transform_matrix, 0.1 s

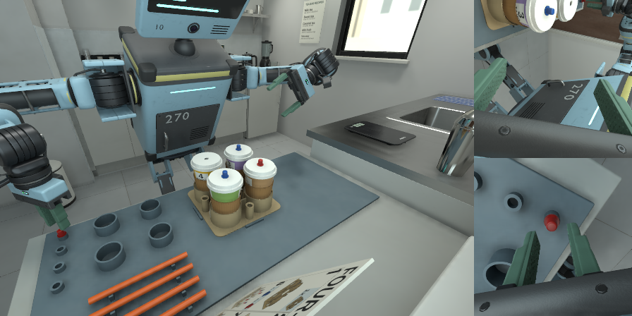R 322 -458 59, 0 0 -100, -80 -60 0, 32. L 381 207 276, -16 -83 -54, -23 -50 84, 97. Base. Camera 883 -322 446, -71 51 -48, 58 82 1
right matrix: 0.603 -0.798 0.000 0.322 -0.798 -0.603 0.001 -0.458 -0.001 -0.001 -1.000 0.059; gripper: 0.032
left matrix: 0.959 -0.232 -0.162 0.381 -0.260 -0.496 -0.828 0.207 0.111 0.837 -0.536 0.276; gripper: 0.097
base: 0.000 0.000 0.000

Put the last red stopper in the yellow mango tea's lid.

right matrix: 0.603 -0.797 0.004 0.325 -0.797 -0.603 0.001 -0.460 0.001 -0.004 -1.000 0.039
left matrix: 0.959 -0.231 -0.163 0.381 -0.260 -0.496 -0.828 0.206 0.111 0.837 -0.536 0.276
